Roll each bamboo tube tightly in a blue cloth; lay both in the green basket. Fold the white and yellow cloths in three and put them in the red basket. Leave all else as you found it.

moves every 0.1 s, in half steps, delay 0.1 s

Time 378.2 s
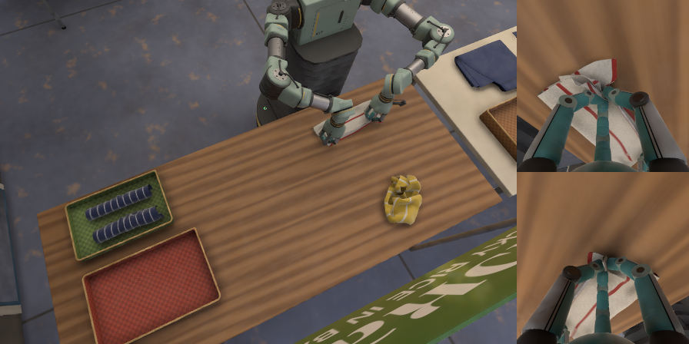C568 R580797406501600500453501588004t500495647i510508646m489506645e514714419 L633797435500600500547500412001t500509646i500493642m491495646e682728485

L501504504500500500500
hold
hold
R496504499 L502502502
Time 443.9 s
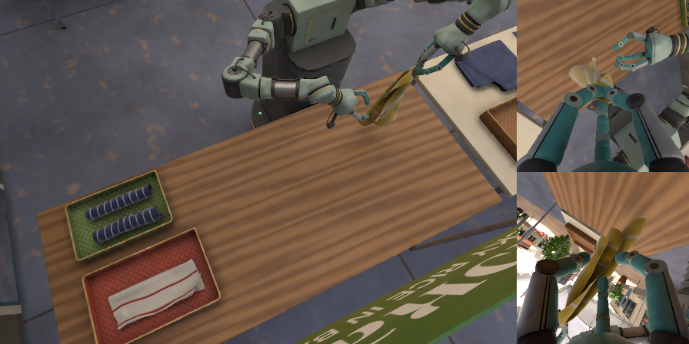C568 R596732402580560508479516597044t500470647i526515647m474515647e481707416 L629689413461591483417458463000t500507648i507500647m492495648e653671484

hold
L501500506
hold
hold
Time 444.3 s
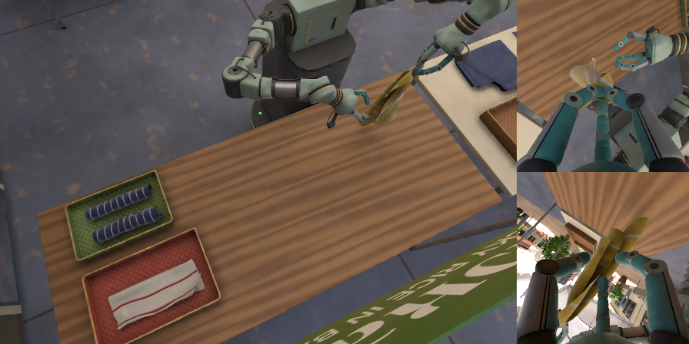C568 R596732402580560508479516597044t500470647i526515647m474515647e482707416 L629690413461591483417458463000t500507648i507500647m492495648e654671485

hold
hold
hold
hold
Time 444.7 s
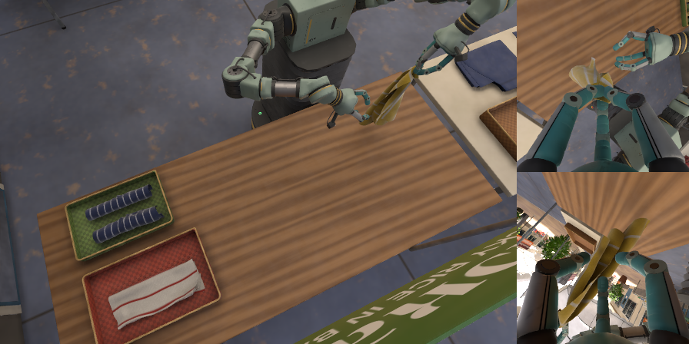C568 R596732402580560508479516596044t500470647i526515647m474515647e482707416 L629690413461591483417458463000t500507648i507500647m492495648e654671485

hold
hold
hold
hold
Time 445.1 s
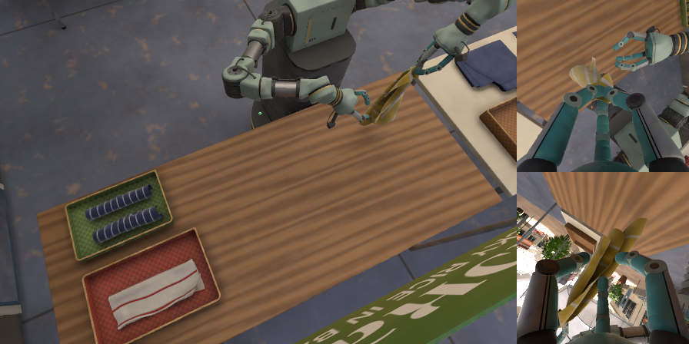C568 R596732402580560508479516596044t500470647i526515647m474515647e482707416 L629690413461591483417458463000t500507648i507500647m492495648e654671485

hold
R501498506 L499498508498504502500
R500498510502498500500 L498498510498508502500
R501500516502496500500 L495498513498512502500
R500502520504494501500 L495498517500516500500
R500504522504494501500 L492500521500520500500
